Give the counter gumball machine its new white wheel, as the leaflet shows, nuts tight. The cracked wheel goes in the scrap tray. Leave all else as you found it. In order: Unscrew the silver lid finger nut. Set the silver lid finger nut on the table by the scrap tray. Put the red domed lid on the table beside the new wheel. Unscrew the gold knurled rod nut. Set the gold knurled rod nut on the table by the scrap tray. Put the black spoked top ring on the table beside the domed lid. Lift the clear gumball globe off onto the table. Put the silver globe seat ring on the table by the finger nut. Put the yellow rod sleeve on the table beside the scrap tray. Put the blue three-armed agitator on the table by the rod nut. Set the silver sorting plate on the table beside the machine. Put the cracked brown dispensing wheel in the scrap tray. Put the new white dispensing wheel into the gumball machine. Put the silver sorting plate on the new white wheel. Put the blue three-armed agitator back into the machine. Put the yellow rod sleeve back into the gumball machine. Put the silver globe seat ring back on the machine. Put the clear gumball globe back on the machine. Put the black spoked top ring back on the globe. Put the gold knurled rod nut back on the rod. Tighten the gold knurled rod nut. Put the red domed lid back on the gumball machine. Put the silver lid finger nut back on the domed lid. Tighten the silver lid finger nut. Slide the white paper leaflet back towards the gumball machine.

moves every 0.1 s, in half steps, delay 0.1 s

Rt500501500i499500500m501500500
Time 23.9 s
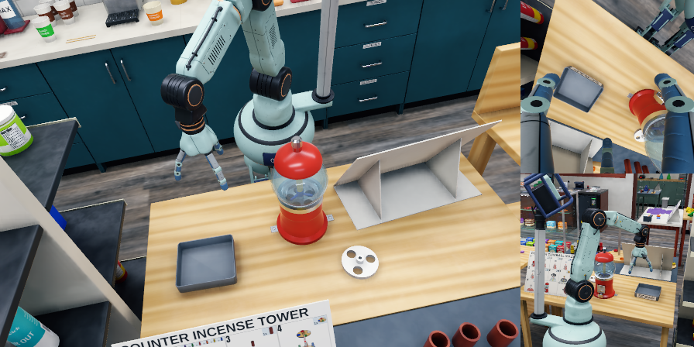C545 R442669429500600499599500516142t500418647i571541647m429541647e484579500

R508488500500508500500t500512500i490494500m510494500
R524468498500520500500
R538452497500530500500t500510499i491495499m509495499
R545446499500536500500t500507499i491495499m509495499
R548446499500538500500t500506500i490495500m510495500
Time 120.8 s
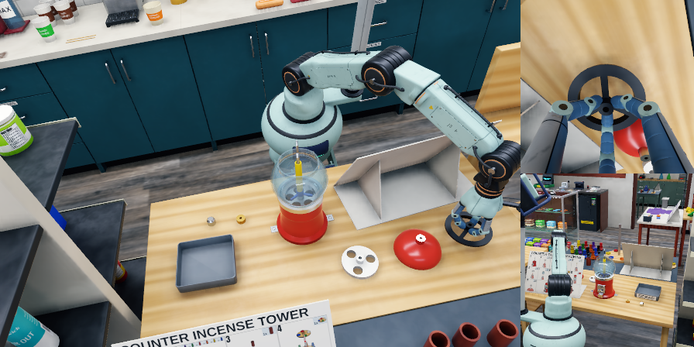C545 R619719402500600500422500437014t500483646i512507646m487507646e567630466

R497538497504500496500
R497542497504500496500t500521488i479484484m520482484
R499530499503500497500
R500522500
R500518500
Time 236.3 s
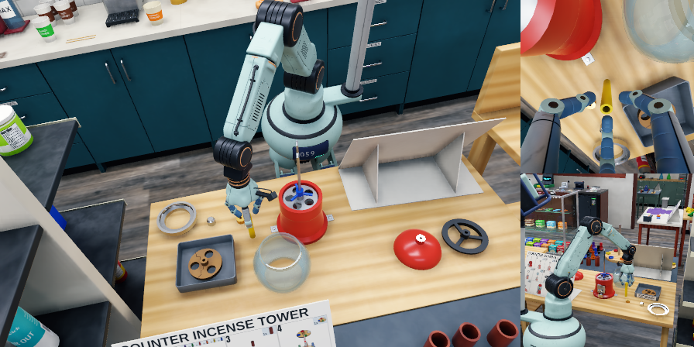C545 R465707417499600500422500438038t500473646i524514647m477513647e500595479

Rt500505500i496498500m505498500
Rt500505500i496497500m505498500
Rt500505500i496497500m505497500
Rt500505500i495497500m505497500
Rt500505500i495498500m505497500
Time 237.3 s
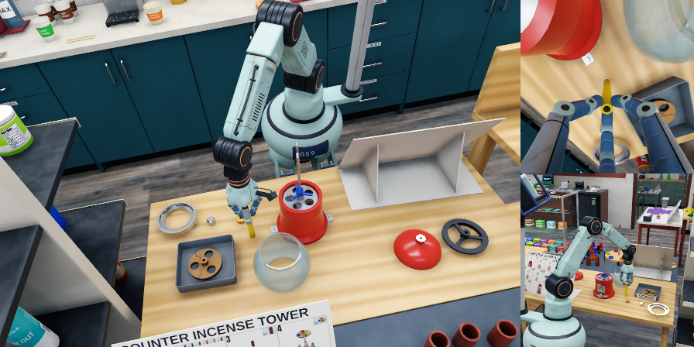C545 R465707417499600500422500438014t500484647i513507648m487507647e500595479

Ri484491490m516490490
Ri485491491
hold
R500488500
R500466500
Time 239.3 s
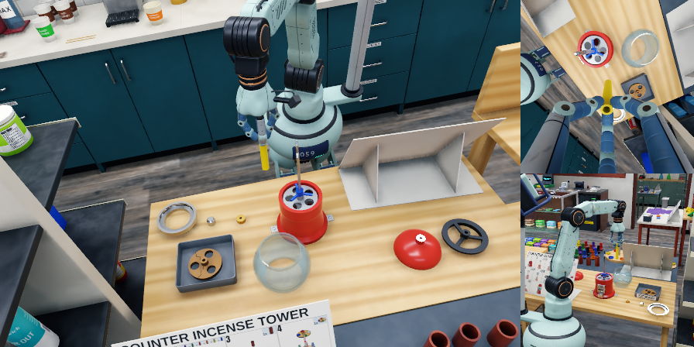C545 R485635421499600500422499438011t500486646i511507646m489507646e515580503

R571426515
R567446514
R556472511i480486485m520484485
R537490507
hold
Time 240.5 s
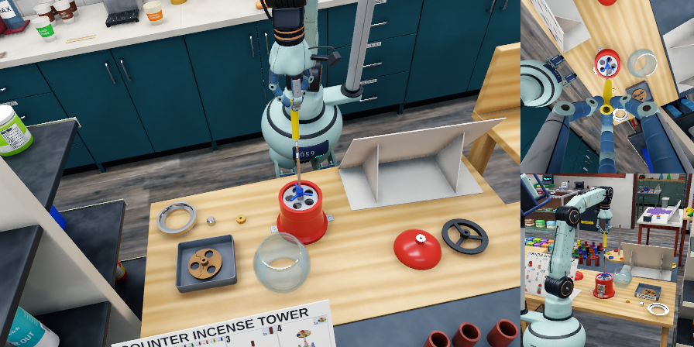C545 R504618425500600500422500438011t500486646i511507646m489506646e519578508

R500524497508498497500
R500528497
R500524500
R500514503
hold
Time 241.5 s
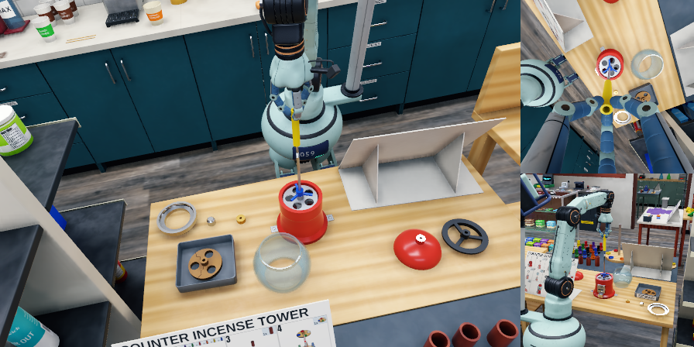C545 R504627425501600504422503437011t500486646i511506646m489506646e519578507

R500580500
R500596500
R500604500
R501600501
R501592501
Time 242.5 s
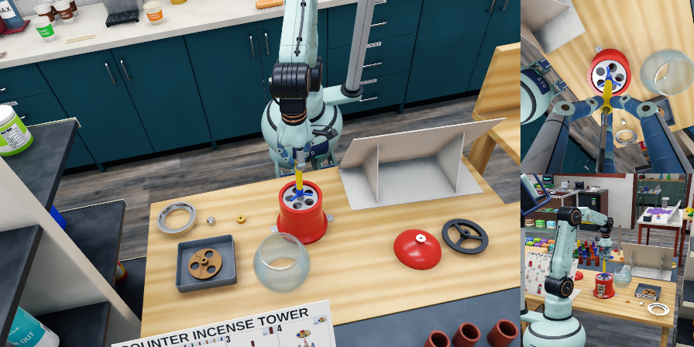C545 R504666425501600504422503437011t500486646i511506646m489506646e519579504

Rt500520488i482485486
hold
R500502500
hold
Rt500516492i487489491m515488490
Rt500506497i495496497m505496497
Rt500499500i501500500m499500500
Rt500497500i502501500m497501500
Rt500495500i504502500m496502500
Rt500483500i516509500m484510500
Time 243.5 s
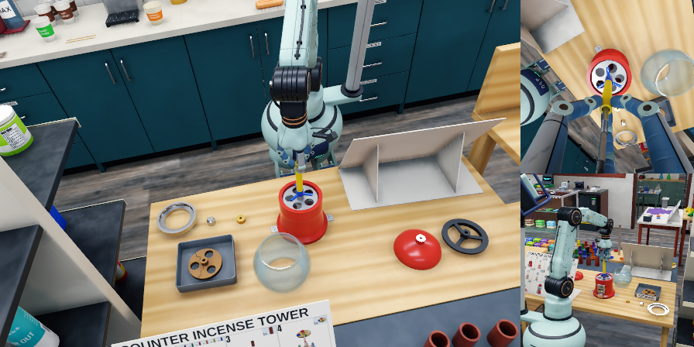C545 R504668425501600504422503437016t500482647i513507646m486507646e519579504

Rt500472500i525515500m475515500
Rt500467500i531518500m470518500
Rt500465500i532519500m468519500
Rt500464500i533519500m467519500
Rt500473499i525515499m475515499
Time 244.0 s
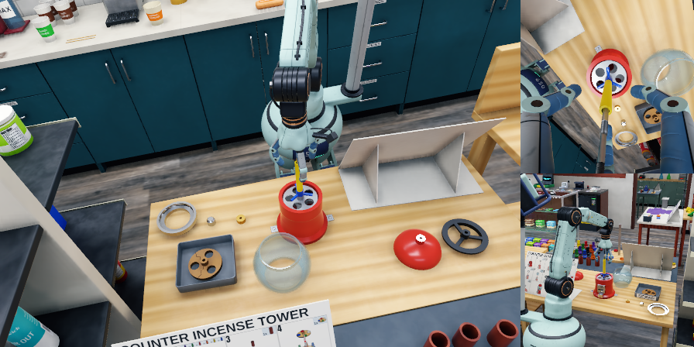C545 R504668425501600504422503437105t500437648i551529647m449529648e519579504

hold
Ri505503499
hold
Rt500501500
hold
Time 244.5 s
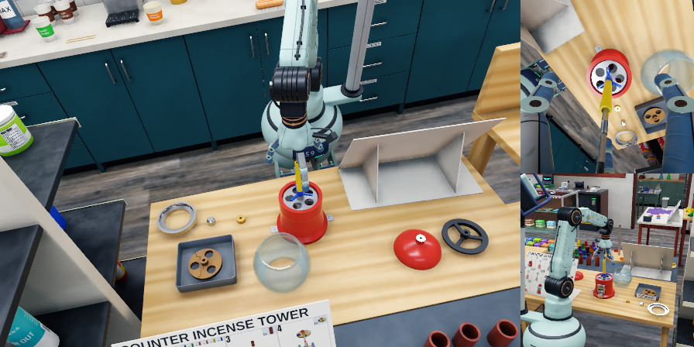C545 R504668425501600504422503437142t500417646i571541646m429541646e519579504

hold
R500498500
R500494500
R500472500
R500446500
R500426500
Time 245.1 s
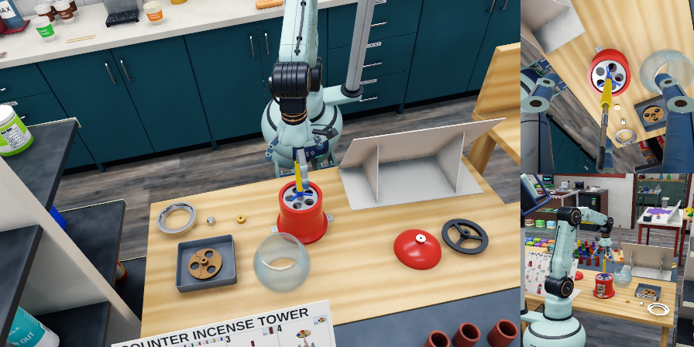C545 R504661425501600503422503437142t500418647i571541646m429541646e519578506

R500414500
R500412500
R497418500
R490440502
R480470503
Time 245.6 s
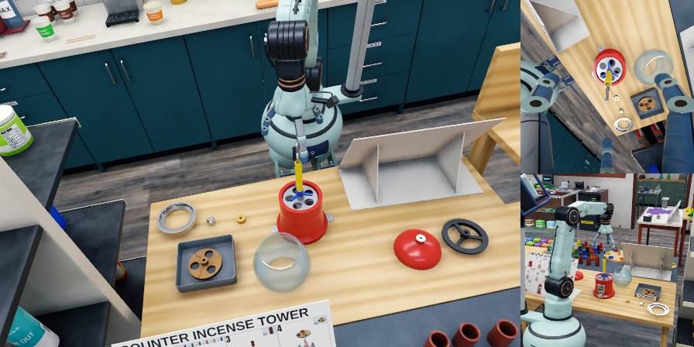C545 R503640425501600503422503437142t500418647i571541646m429541646e519577508

R456504508499500501500
R432534513
R420552518497500503500
R414562518496500504500
R413566520497500506500
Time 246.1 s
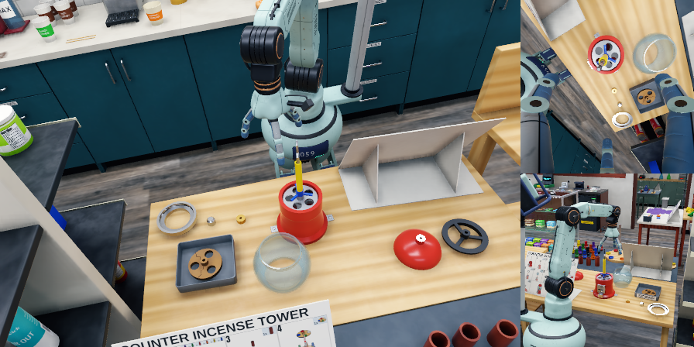C545 R486649429499600501422500437142t500418647i571541646m429541646e517577509

R414568518497500506500
R414572518495500506500
R417570518495500506500
R420570518496500504500
R418572517496500504500
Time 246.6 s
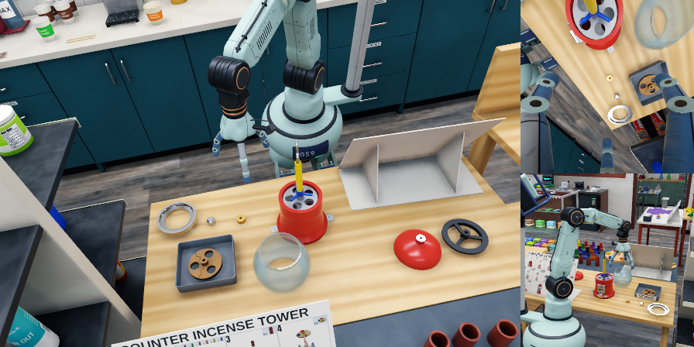C545 R463668434496600498422495437142t500418646i571541646m429541646e511579504

R417574518496500507500
R420572518496500507500
R420574518496500504500
R418576517496500504500
R418576517495500506500
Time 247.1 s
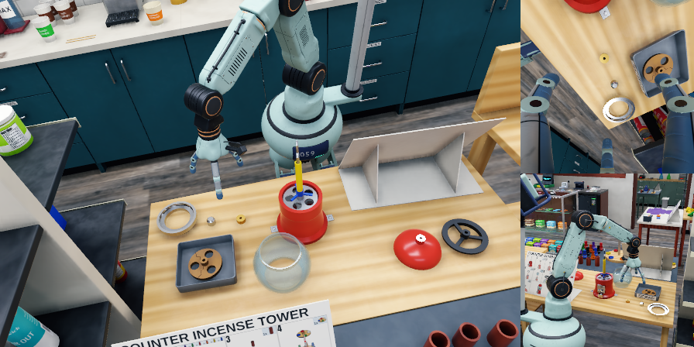C545 R443686438493600495423491437142t500418646i571541646m429541646e503583498

R421574516495500506500
R420576518496500504500
R418576517497500506500
R420578515496500507500
R427572513495500506500
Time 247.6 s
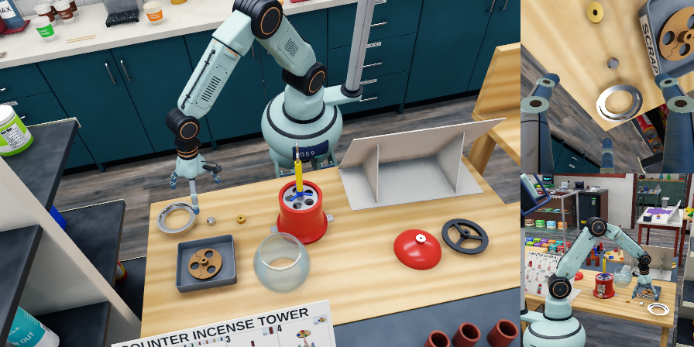C545 R419708443488599491423485438142t500418646i571541646m429541646e483594489

R441560513
R459544508497500503500
R480522503
hold
R500500500
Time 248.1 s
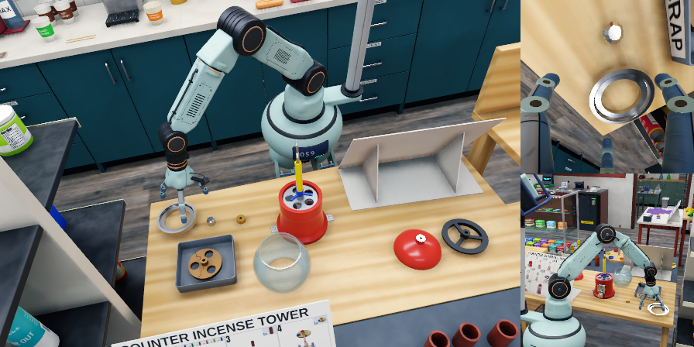C545 R409718445487599489423483438142t500418646i571541646m429541646e475601486

hold
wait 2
Rt500485492i512507493m488507493
Rt500477486i514508492m485509491
Rt500478485i512507492
Rt500484487i506504496
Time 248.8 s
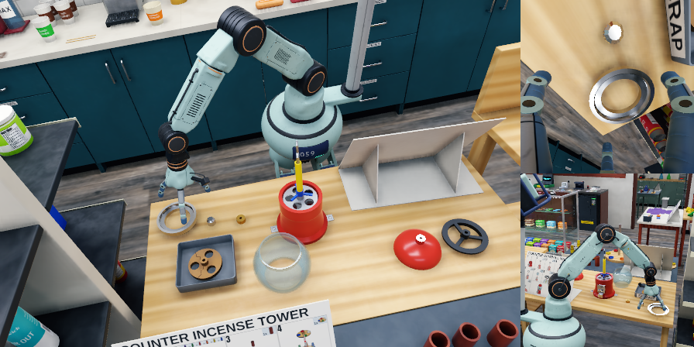C545 R409718445487599489423483438142t500404639i580546642m420546642e475601486

Ri503502498
hold
hold
hold
hold
R499518499
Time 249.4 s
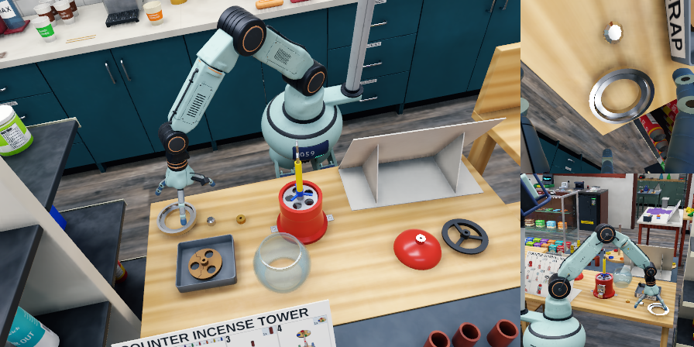C545 R409718445487598489423483438142t500388626i586550637m415550638e475601486

R499536499
R500542497
R501536499
R501532501
R500526500
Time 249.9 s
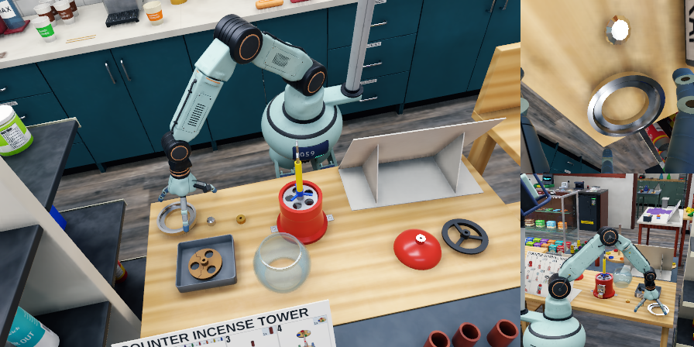C545 R409727445487599489423483438142t500388626i586550637m415550638e471606483

R500516500
hold
hold
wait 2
Ri489494507m511493507
Ri487493508m512493507
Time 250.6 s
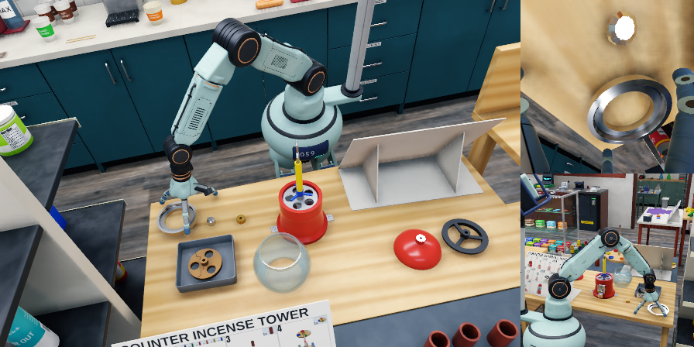C545 R409729445487599489423483438142t500388626i586550637m415549638e471607483

Ri489493506m511494506
Ri492495503m508496503
Ri494496502m506496502
Ri493496502m506496502
Ri491496502m508496502
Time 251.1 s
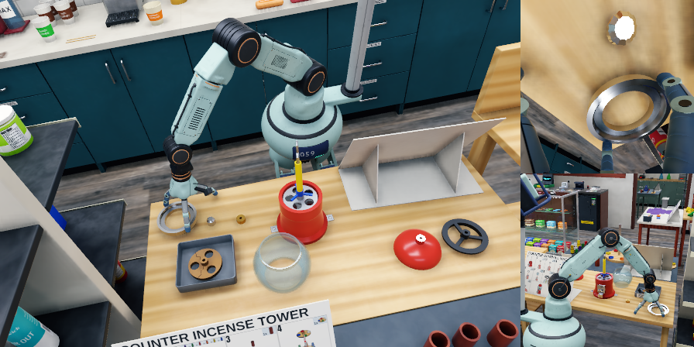C545 R409729445487598489423483438142t500388626i572540645m428541645e471607483

Ri490497503m509496503
Ri491498503
Rm509498503
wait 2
R500478500
R500456500
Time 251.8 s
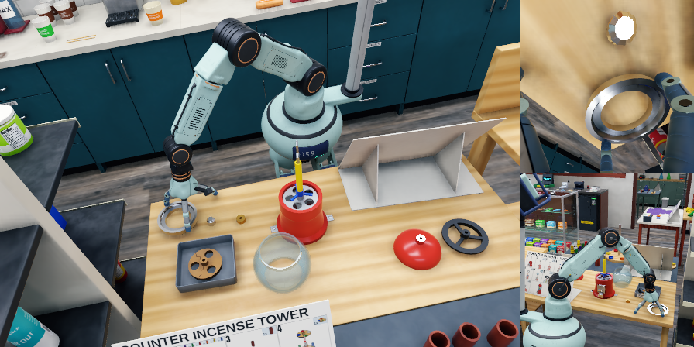C545 R409728445487599489423483438142t500388626i572539645m428539645e471606483

R507440498
R517432497
R532420495
R547412494
R556408493
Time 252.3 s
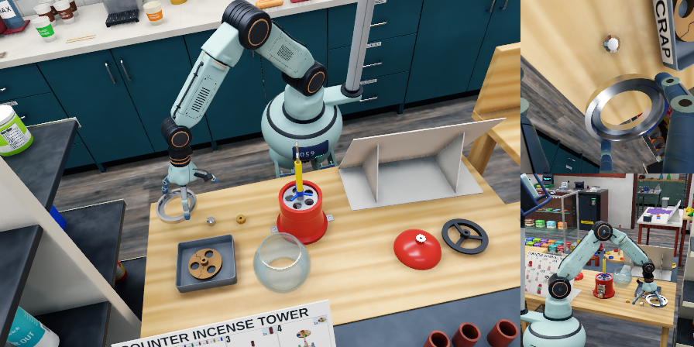C545 R416708444486598489423482438142t500388626i572539645m428539645e482594489

R559410493
R561412491500500500500
R563414491
R568414490
R570416489
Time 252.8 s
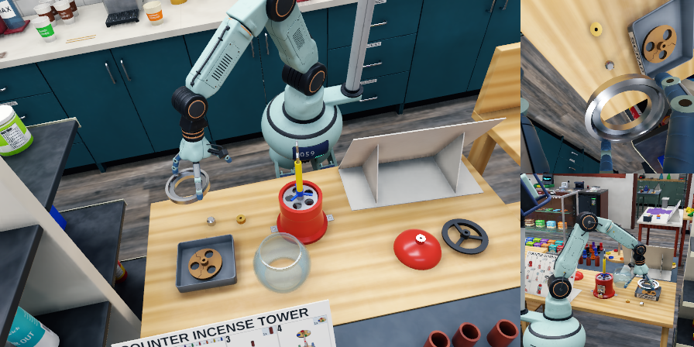C545 R433684442486598489424482438142t500388626i572539645m428539645e500583499

R573420489
R572424491
R575426491
R580426488
R582430489
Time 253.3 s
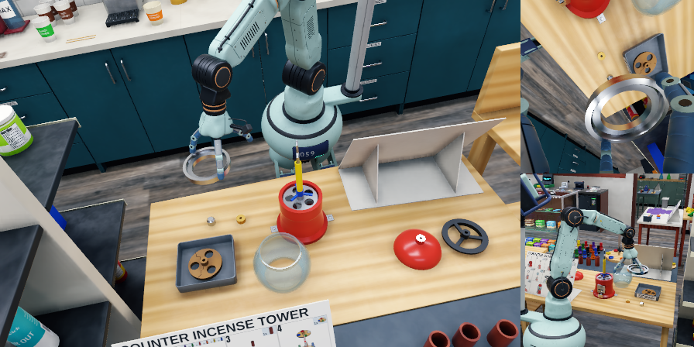C545 R451666439486598489424482438142t500388626i572539645m428539645e512578508

R583434488
R586438488
R590442486
R593446486500500500500
R596452486
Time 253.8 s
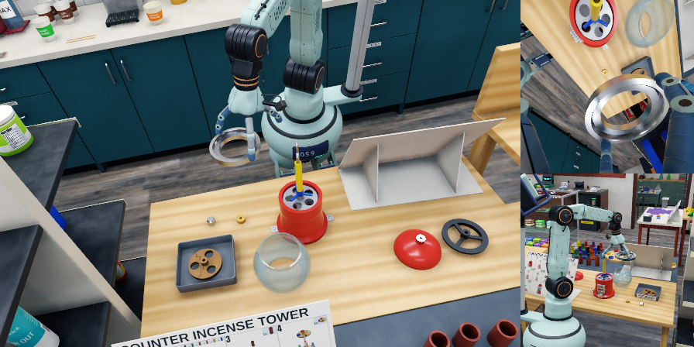C545 R474649436486598489423482438142t500388626i572539645m428539645e521575519

R600456484
R601464486
R601476486
R601486486
R577498488
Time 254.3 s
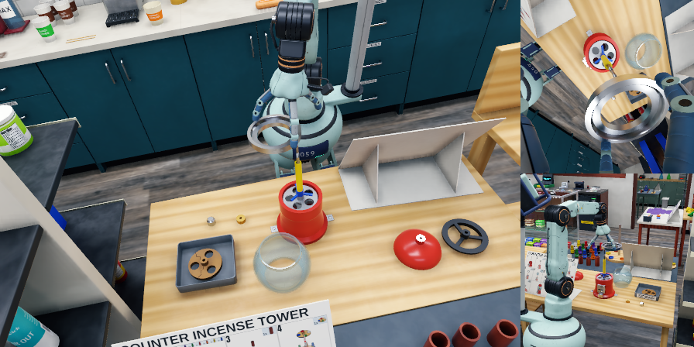C545 R504639432485598489423482438142t500388626i572539645m428539645e522574525

R555506491
R530508495
hold
hold
hold
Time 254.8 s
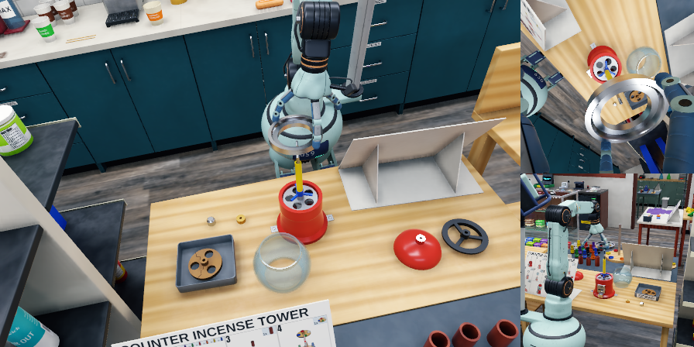C545 R511640431486598489423482438142t500388626i572539645m428539645e521574525

hold
R501522501497500503500
R503546503496500504500
R503564503
R504576501499500501500
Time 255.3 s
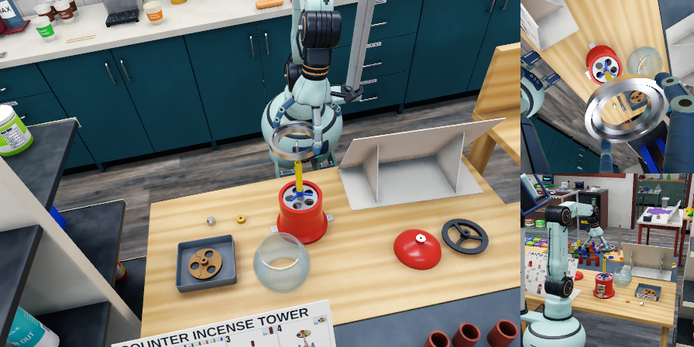C545 R512649432485598487424480439142t500388626i572539645m428539645e521574525

R501588501
R500592500
R500594500
R501594501
R500592503
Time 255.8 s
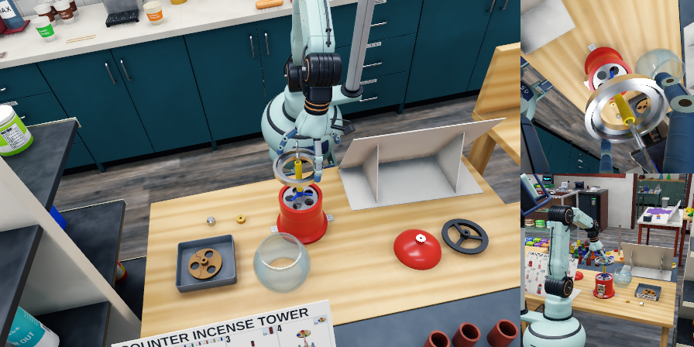C545 R512675431484598487424480439142t500388626i572539645m428539645e521575517

R499590501
R500582500
R501568501
R501546501
R500528500
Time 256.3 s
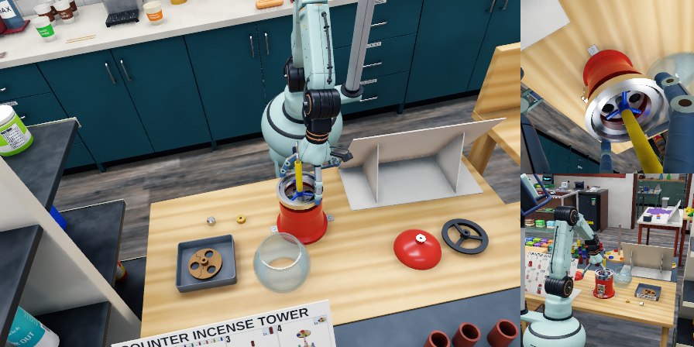C545 R512694431484598487424480439142t500388626i572539645m428539645e521578506

R500518500
R499514501
R500508500
R500502500
hold
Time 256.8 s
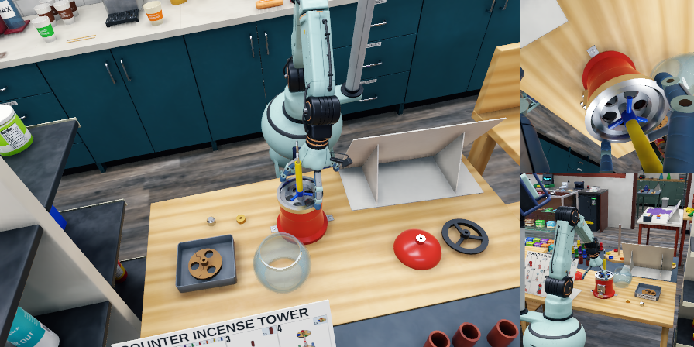C545 R512698431484598487424479439142t500388626i572539645m428539645e521579505

hold
Ri512507493m488507493
Ri516509491m484509491
Ri516509491m484509491
R500500500i510507493m490507493
Ri502503498m498503498
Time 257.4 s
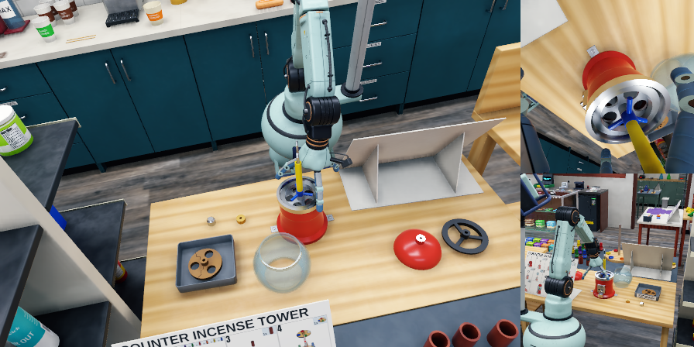C545 R512698431484598487424480439142t500388626i588549636m411549636e521579504

Ri498501501m502501501
Rm503500502
Ri498499502
Rm501500501
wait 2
R506478505501500499500
R515458514504500496500
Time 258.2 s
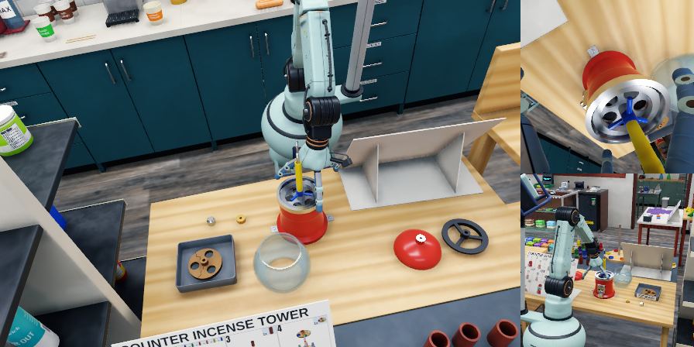C545 R512696432485598487424480439142t500388626i586549637m414550637e521578506

R532454527
R545460537
R543468536
R532472525
R517456514503500497500
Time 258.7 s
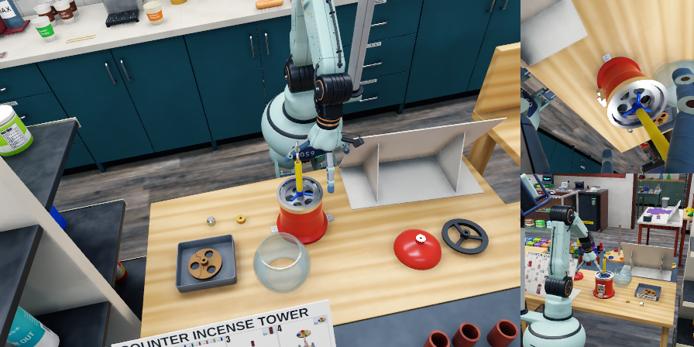C545 R521686439486598488423482438142t500389627i586549637m414550637e521575516

R506432503t500499499
R498412493504500496500
R494400483
R486396471504500496500
R479402461506500497500
